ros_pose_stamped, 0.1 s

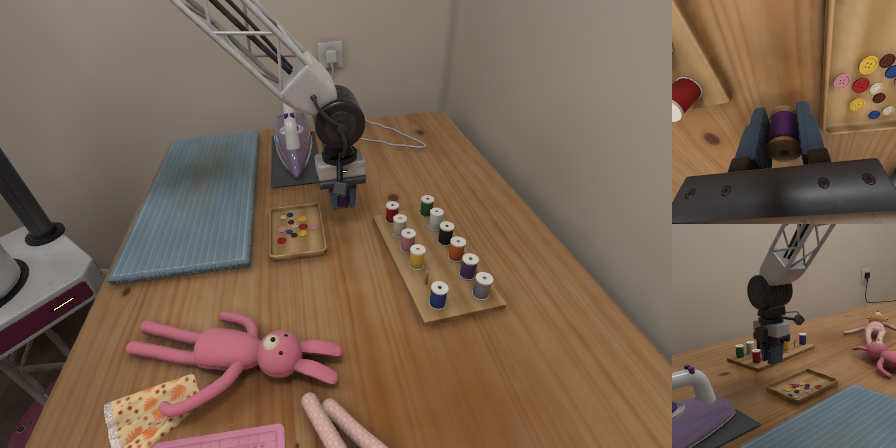R 602 592 68, 0 0 -100, -67 -74 0, 27. Camera 1018 73 539, -50 59 -63, 79 61 -6
pose: {position: {x: 0.6022, y: 0.5923, z: 0.0680}, orientation: {x: -0.933, y: 0.359, z: -0.001, w: 0.001}}
gripper: {position: 0.0266}

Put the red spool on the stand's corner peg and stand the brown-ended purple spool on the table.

pose: {position: {x: 0.6023, y: 0.5923, z: 0.0908}, orientation: {x: -0.933, y: 0.359, z: 0.000, w: 0.000}}
gripper: {position: 0.0001}
